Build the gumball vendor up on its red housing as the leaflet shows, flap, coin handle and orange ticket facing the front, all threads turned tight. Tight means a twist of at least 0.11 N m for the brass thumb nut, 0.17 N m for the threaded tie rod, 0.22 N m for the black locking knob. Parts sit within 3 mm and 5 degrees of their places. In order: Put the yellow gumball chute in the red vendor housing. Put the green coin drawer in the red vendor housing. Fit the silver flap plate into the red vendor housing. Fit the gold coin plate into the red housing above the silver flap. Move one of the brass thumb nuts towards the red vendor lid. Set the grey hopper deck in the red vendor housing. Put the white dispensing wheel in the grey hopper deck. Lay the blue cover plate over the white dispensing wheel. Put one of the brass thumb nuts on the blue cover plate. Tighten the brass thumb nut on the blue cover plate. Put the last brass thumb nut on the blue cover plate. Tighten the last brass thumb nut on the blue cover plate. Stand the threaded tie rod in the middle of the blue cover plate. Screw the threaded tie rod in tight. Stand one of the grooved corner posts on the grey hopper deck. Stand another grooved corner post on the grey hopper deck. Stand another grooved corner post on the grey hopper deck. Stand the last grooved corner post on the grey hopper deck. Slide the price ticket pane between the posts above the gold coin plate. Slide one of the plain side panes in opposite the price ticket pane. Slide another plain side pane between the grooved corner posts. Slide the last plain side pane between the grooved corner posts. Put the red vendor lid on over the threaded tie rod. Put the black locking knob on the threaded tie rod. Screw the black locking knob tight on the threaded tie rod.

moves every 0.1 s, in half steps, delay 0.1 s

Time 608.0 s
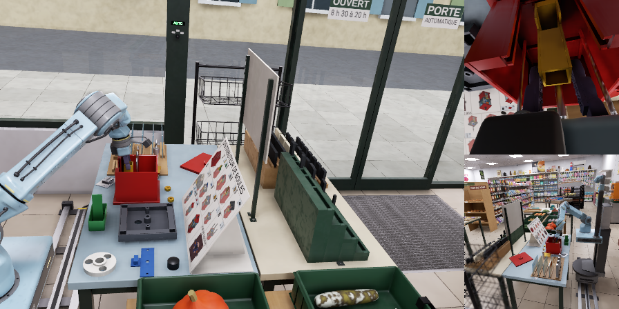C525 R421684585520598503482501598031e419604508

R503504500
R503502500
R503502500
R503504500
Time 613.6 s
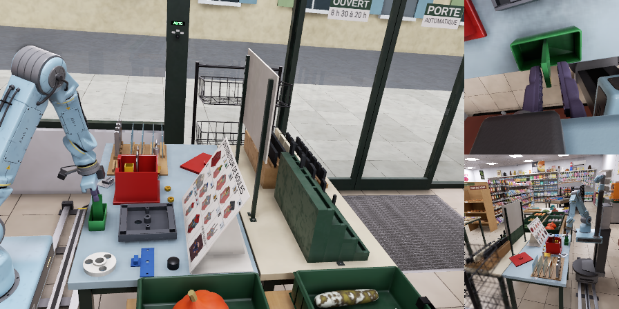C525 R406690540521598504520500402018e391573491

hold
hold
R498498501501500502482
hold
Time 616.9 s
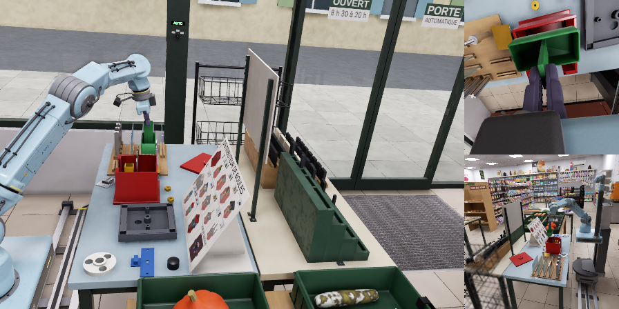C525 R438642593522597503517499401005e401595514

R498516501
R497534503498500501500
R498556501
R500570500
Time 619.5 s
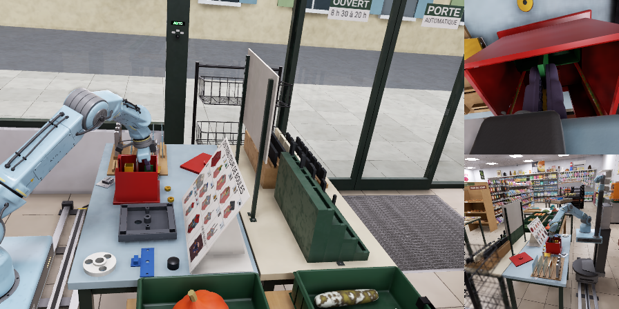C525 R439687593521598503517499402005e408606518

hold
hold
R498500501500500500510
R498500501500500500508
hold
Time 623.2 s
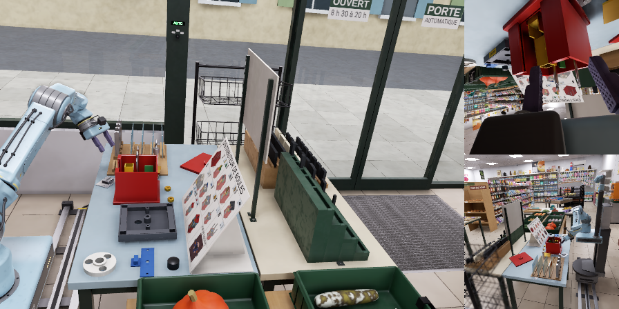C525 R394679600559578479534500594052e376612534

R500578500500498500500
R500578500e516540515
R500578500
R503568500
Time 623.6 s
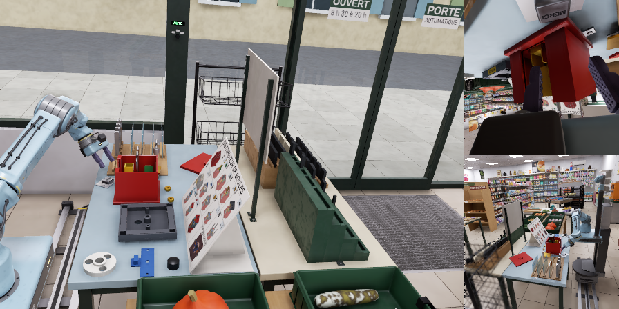C525 R395697600559578480533500595052e379621538

R500548500
R500528500
R500512500
hold
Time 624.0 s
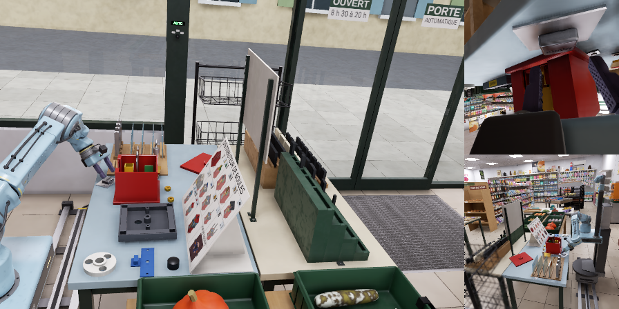C525 R395704600559578480533500595052e379625540

hold
R498516501
R498530501501500502500
R500532503
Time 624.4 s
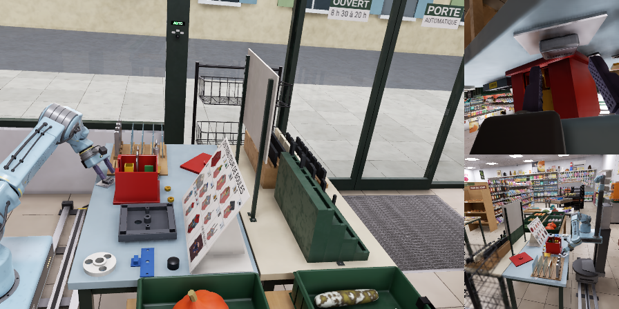C525 R394707600558579480532500595052e379627541

R503520503
R500512503
hold
hold
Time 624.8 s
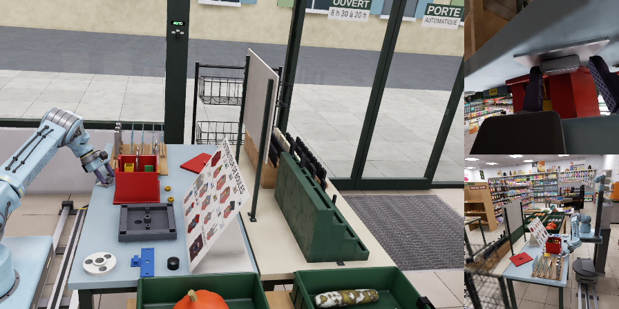C525 R395710601558579480533500595052e379630541

R500498500500500500460
R500500500500500500460
R500500500500500500460
R500500500500500500460
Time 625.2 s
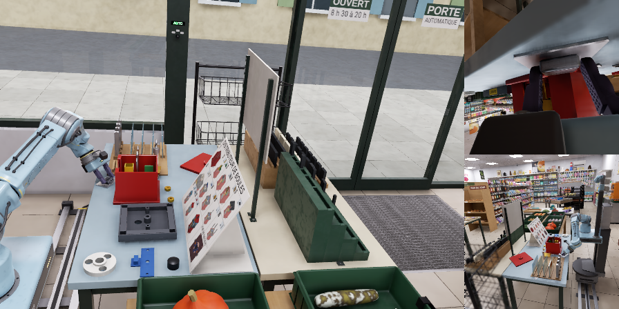C525 R395710601558579480533500595040e379630541

R500500500500500500490
R500500500500500500490
R500500500500500500490
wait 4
R500482500
R500460500
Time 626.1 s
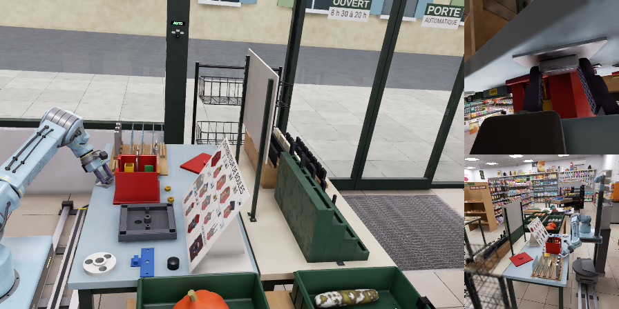C525 R395710600558579480533500594039e379630541

R500432500
R500414500e500452482
R499400498
R500396494500502500500
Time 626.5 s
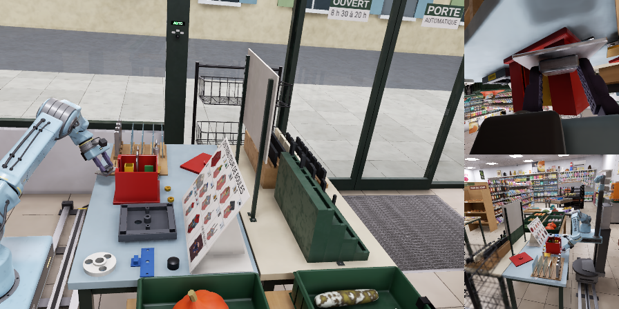C525 R395692600558579480533500595039e379618537

R501396483500508500500
R504402468500516500500
R508428445499524498500
R509452428499532498500
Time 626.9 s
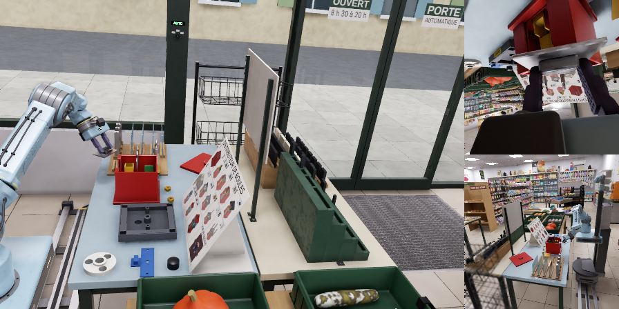C525 R395672593556579474543499590039e378605530

R510480420500536500500e529456464
R509498418500538500500
R511508419498538501500
R509510418498538501500
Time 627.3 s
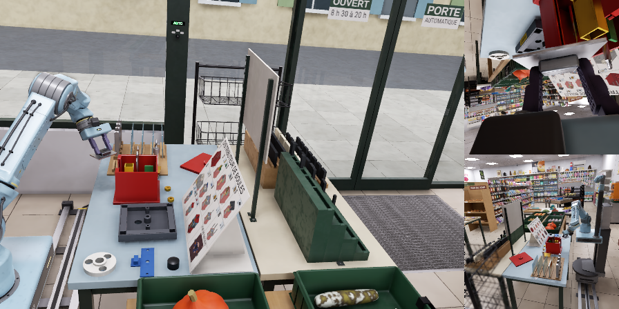C525 R397670576547579460566499575039e384596522

R510510420500536500500
R508510421500536500500
R507510420500538500500
R509510418500538500500
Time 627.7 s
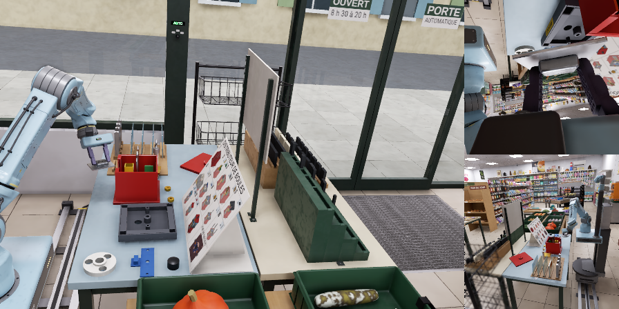C525 R399672558534579449584499555039e390590514

R509512418500538500500e537478460
R508518421500536500500
R509536428500534500500
R507552435500532500500
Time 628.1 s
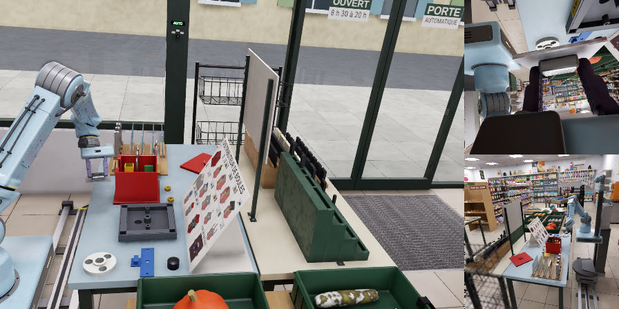C525 R401676541519580443595499530039e397586506

R505564451498524501500
R502570469500514500500
R501574483500508500500
R502576490
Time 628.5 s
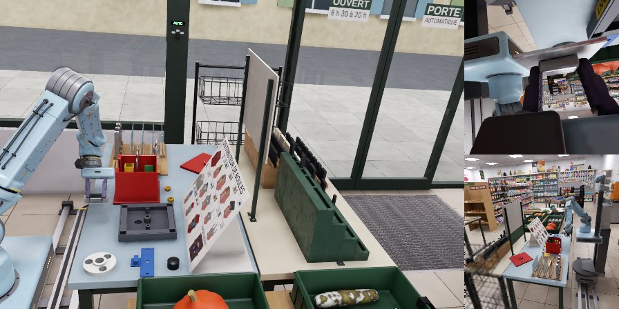C525 R402692533511579440598500518039e404592509

R502574496
R500570500
R500556500
R500538500
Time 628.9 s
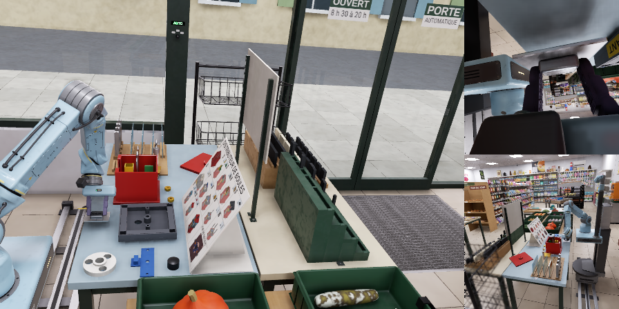C525 R402707533511579440598500517039e407601515

R500518500
hold
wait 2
R500502500
R500504500502502499500
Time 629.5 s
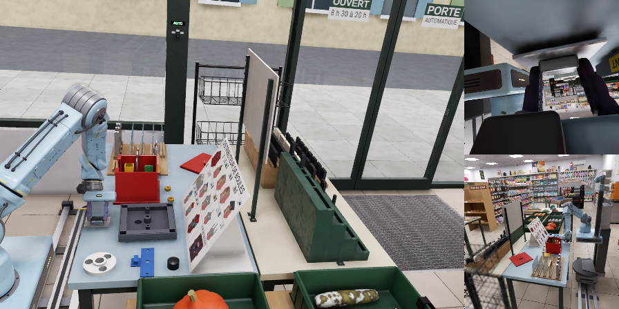C525 R402709533511579440598500518039e408603516

R500506500
R499504498
R500504500
hold
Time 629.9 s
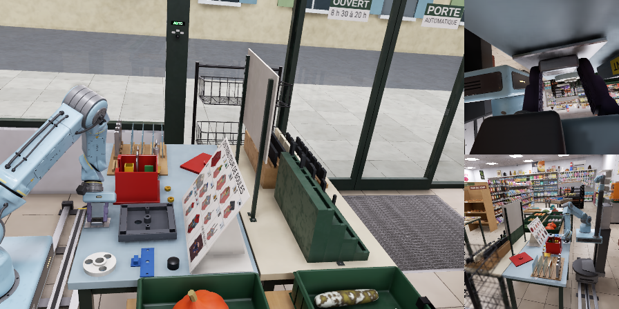C525 R402710533511580441599499517039e408603517

hold
hold
R500500500500500500510
R500500500500500500503
R497496503
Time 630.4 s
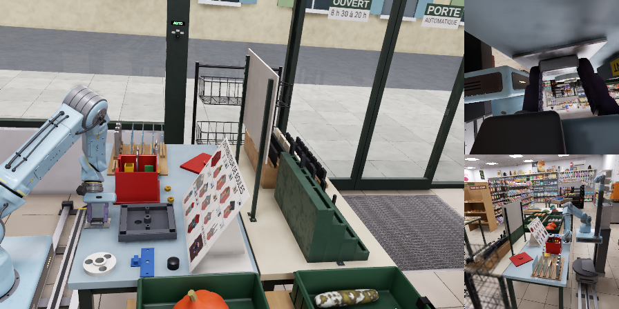C525 R402710533511580441599499517043e408604517

R497490508
R495478510
R497468508
R498468504500512500500e507486483
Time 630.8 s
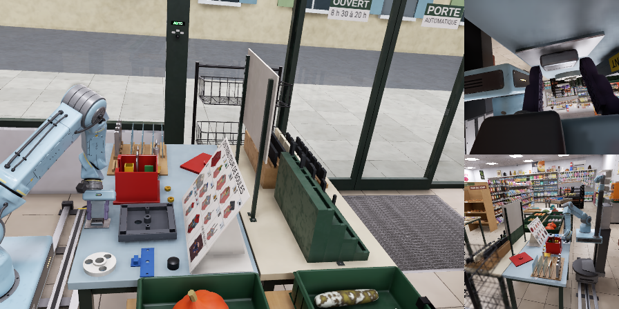C525 R401707534511580441599499517042e406601516

R500474500498534501500
R502484496498552501500
R502492496500562500500
R502496499500564500509
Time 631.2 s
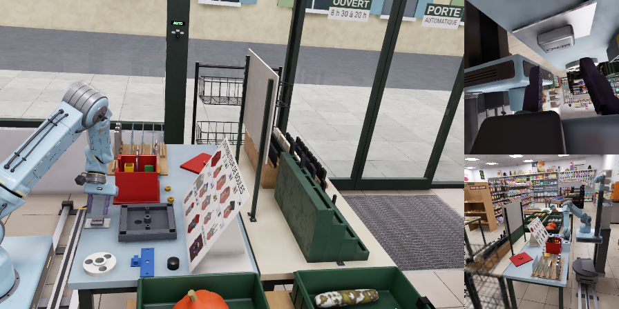C525 R401702534493580440599499488042e412600511

R502498499501566502500
R502498499501566502500
R503496500500566500500
R504496502500564500500
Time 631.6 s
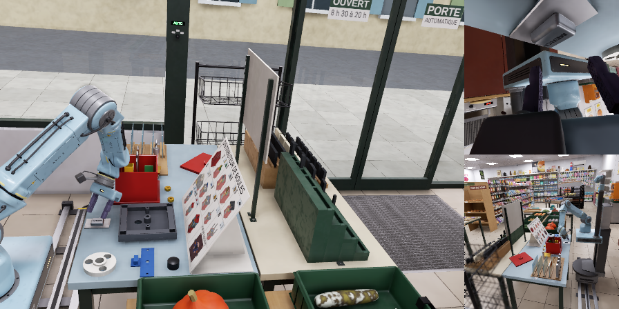C525 R402702534465580451581500442051e419599504

R504498502500564500500
R507498502501566502500
R505496503501566502500
R507496502500566500500
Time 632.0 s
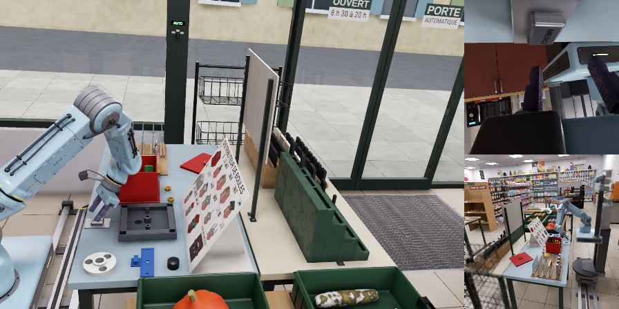C525 R402701534448580470550500413051e423597498

R508498503500564500500e519484455
R510498505501564502500
R511496504501564502500
R510496502500566500500
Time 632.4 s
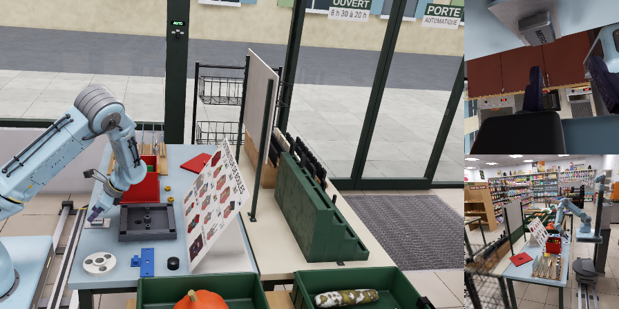C525 R404701535440580503496500400051e427593486

R511496504500566500500
R513498502500564500500
R514496501502566499500
R514496501503564500500
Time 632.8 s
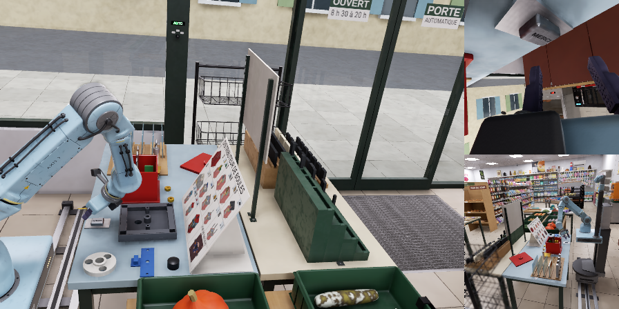C525 R407700536449580531448500414051e429589476

R514498504501564502500
R514500501500560500500
R511498498500552500500
R510498496500546500500e579574408
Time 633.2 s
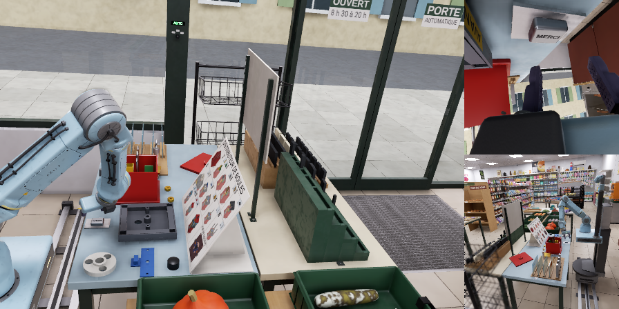C525 R409700536468580551416501446051e439594461

R513502497500546500500e573586423
R513510499502550499500e561588452
R511520501502540499500e550580475
R506526500502518499500
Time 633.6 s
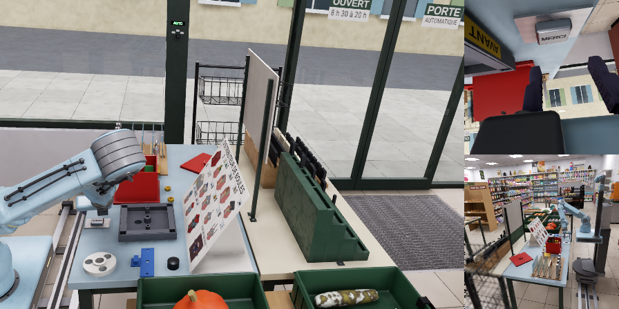C525 R412701536488579559402501479051e452612450

R502522499
R500512500500500500500
hold
hold
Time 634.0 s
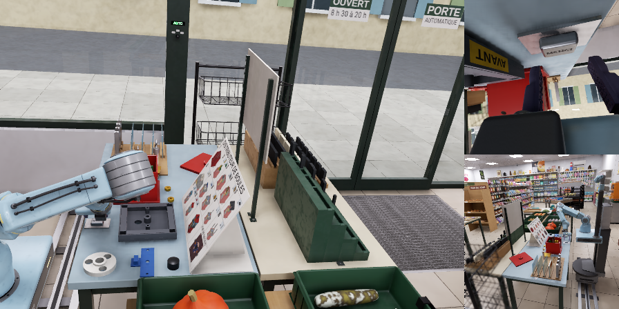C525 R412705536491579560401501483051e454617450

R500502500
R502514499
R502528499
R497528500
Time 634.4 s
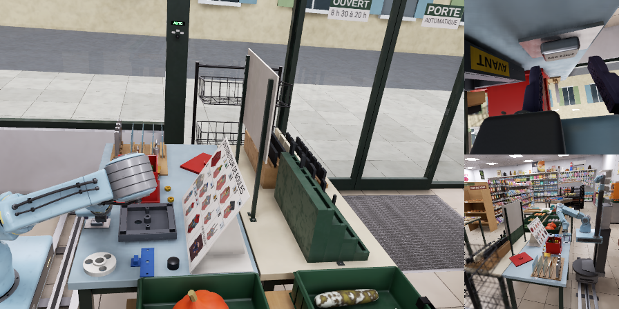C525 R413708536491579560401501483051e456621450

R494520500
R496510498
hold
hold
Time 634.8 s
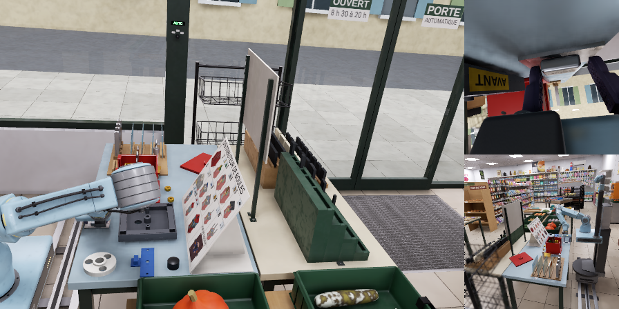C525 R412710535491579560401501483051e457624451

R500500500500500500460
R500500500500500500460
R500500500500500500460
R500500500500500500460
R500500500500500500490
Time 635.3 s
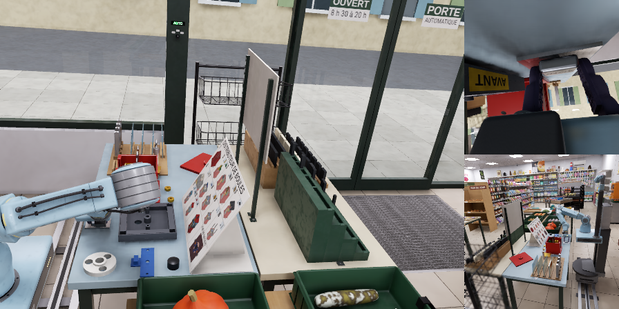C525 R412710535491579560401501483039e457624451

R500500500500500500490
R500500500500500500490
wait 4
R500484500
R500462500
R500436500
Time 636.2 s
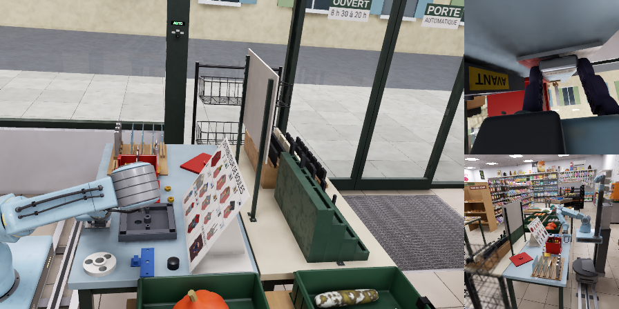C525 R412708535491579560401501483039e455619450

R500416503e443390489
R500410506496496495500e427380495
R499412511492492491500e412380505
R497430518492490488500e409394521
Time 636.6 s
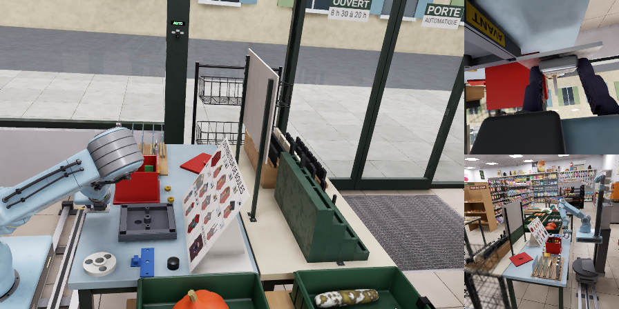C525 R412690536491581558402503481039e440594449

R497450521493488485500e420420530
R498464523490486485500e446452529
R500468524488486484500e475480517
R497468524487486482500e495498512
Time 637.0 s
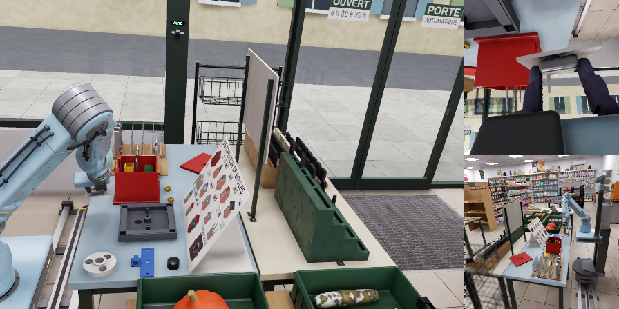C525 R411680541495586552405512472039e428582455

R496472535482478473500e492498536
R494476548474468464500e483496565
R492480558470464460500
R493480559470462457500
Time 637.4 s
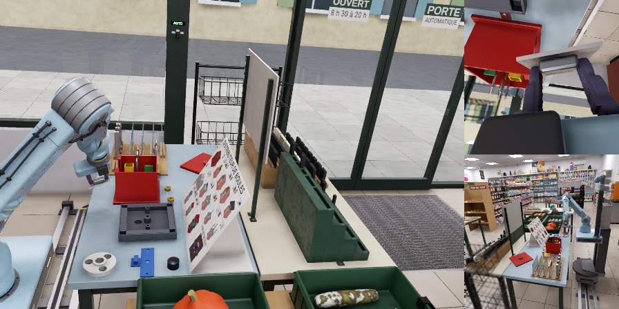C525 R410674549506592538417526451039e425582467

R496482559469462455500
R497482561469464455500
R497482561470464457500
R497482561470462457500
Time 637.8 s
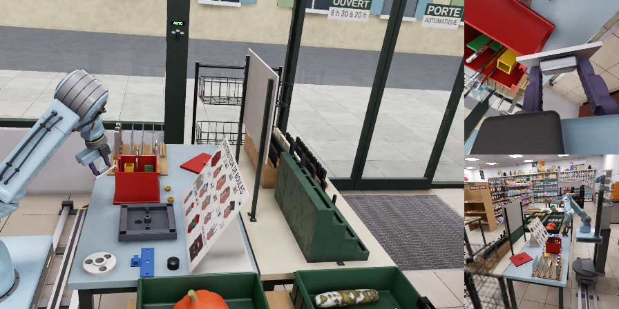C525 R409670562529594521445534424039e417584486

R499482559472464456500
R497480561471464454500e459526578
R496480562471464454500
R498480565472462456500
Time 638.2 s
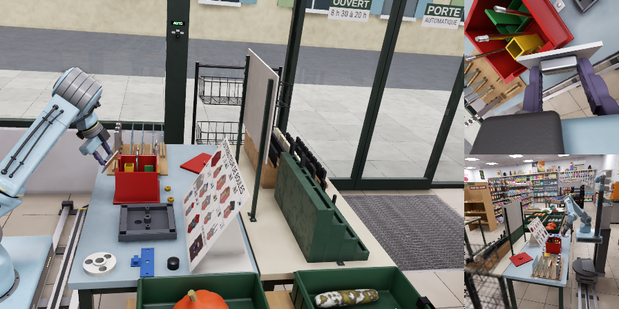C525 R409666574550586512475528407039e410587499

R498480562472462456500
R498486562470464457500
R498514549478472466500
R498542534487482476500e493546546
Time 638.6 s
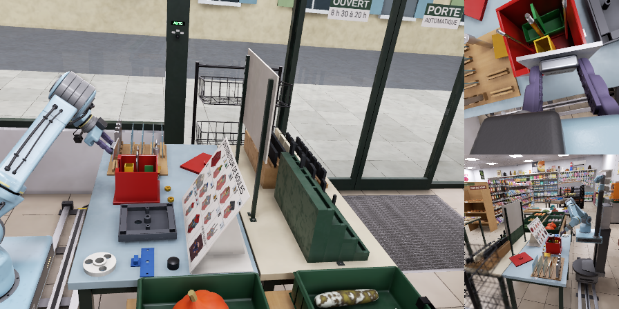C525 R408662589573567512511506401039e400596515

R502548517494490487500
R501540507
R500522500
hold
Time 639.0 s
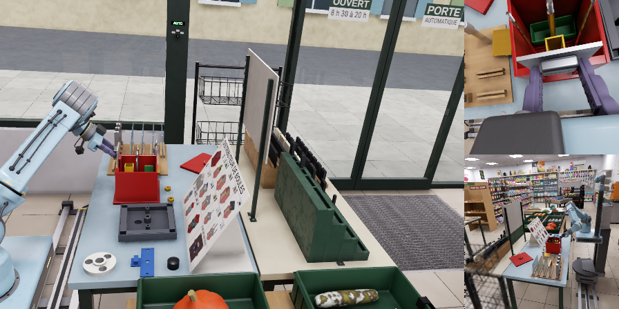C525 R408671592578561514518500402039e400602520

hold
hold
hold
R500504500
R500508500
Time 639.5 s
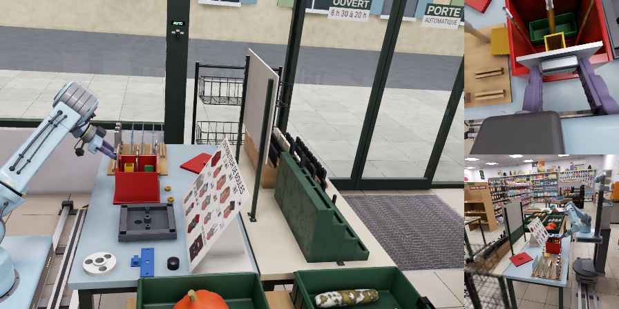C525 R408672592578561515518501402039e401602520

R500510500
R500510497
R499510498
R500510500
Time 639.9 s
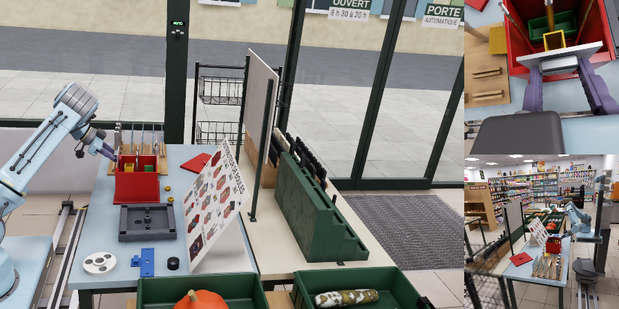C525 R408674592578561515518501402039e401603521

hold
hold
hold
R500516500
R500536500
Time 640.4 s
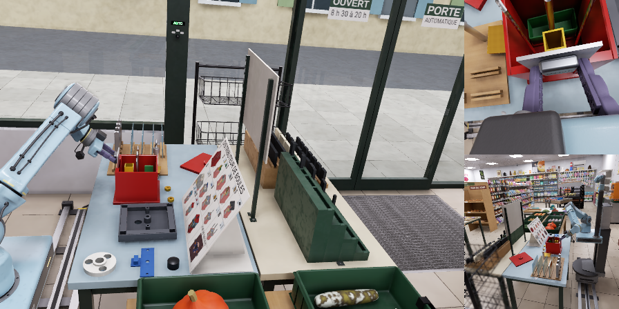C525 R408675592578561515518501402039e401604521

R500548500
R499552498e504534520
R499556498e506538522
R500558500499502498500e503538521
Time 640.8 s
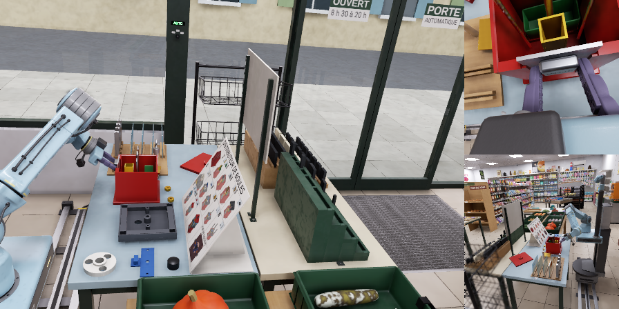C525 R408686592578561514518501402039e402611526

R500554500
R500554500500500500500
R500546500
R500534500
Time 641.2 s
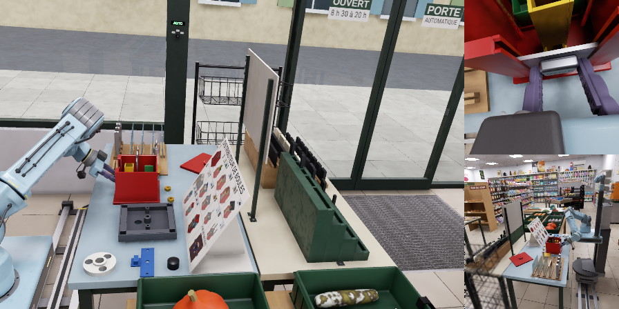C525 R408698592578561514517500402039e402618530

R499522498
R499512498
hold
R500502500
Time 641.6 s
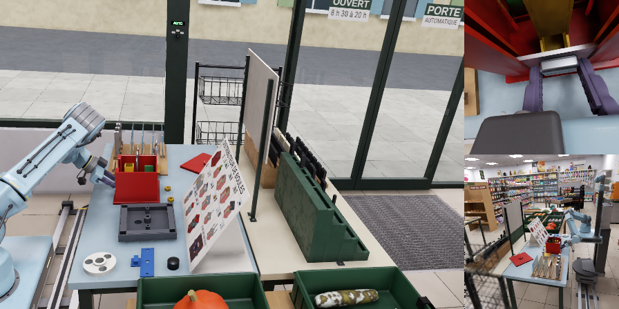C525 R408702592578561514518500402039e402620531

hold
hold
R500500500500500500510
R500500500500500500503
R497498500
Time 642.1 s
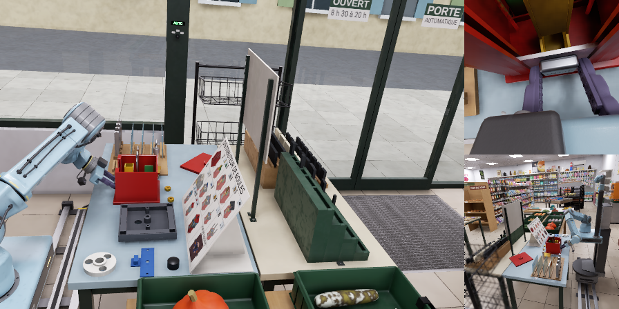C525 R408702592578561514518500402043e402620531

R492494499
R486486499
R487480501e497490497
R493466501e501482492
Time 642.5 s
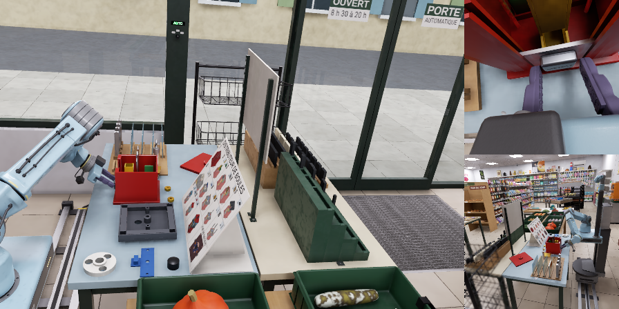C525 R405700592578561514518500402042e400619530

R499450498e498468483
R499430498e496456477
R500416500e495448473
R501414502e494448471
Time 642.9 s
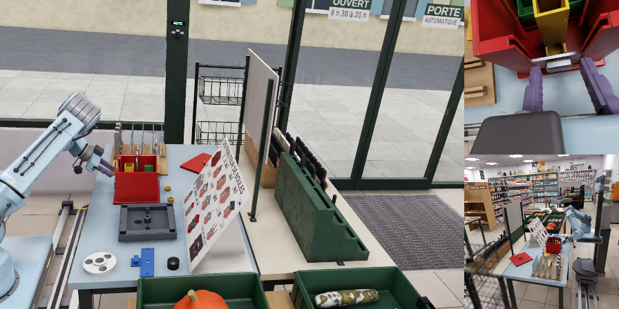C525 R405688592578561514518500402042e400613527

R501420502e493456474
R500438500e494468478
R500456500
R500476500
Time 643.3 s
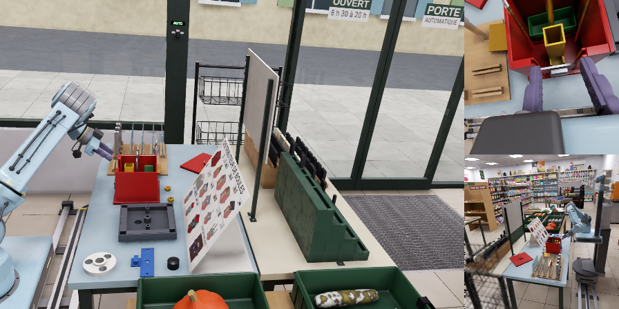C525 R405671592578561514517500402042e399602521

hold
hold
R498500501
hold
R500500500 B500501500
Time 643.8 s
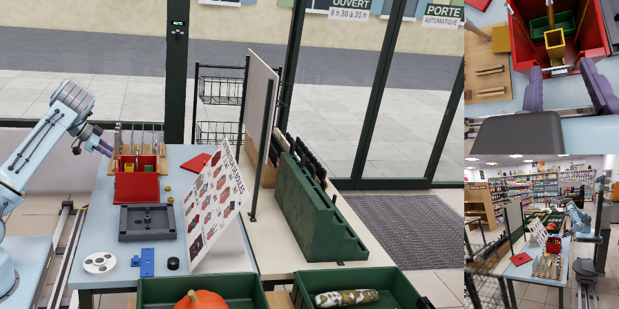C525 R405670592578561514517500402042e398601521

B500504500
B500508500
B500513500
B500518500
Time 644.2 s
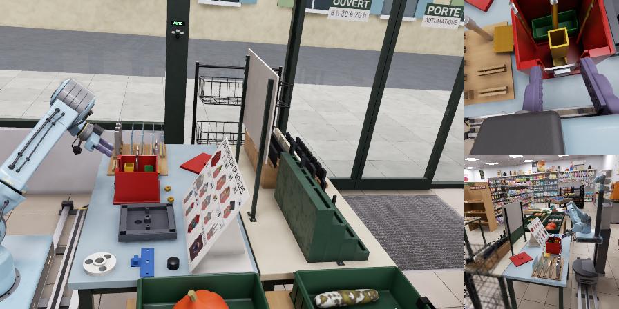C525 R405670595578561514517500402042e398601524

B500522500
B500526500
B501529500
B501534500
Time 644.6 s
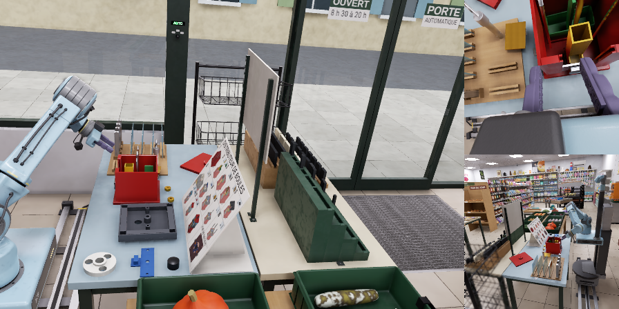C525 R403670605578561514517500402042e396601534

B500538500
B500541500
B501545501
B501549501
